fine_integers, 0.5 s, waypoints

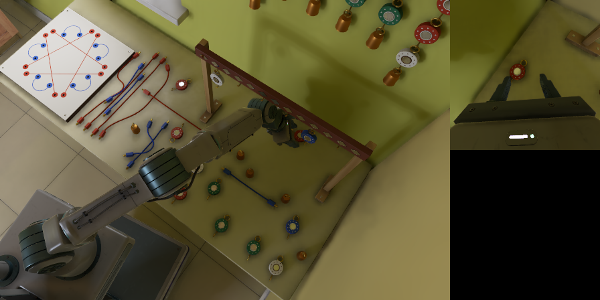R 700 -448 62, 26 -50 -83, -88 -47 0, 61. Base. Camera 188 -454 1131, 32 17 -93, 45 -90 -1
70013,-44762,6151,23492,-14106,7205,6051,0,0,0

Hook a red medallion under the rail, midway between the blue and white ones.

72611,-45478,5811,23571,-14010,7302,6051,7,-1,6
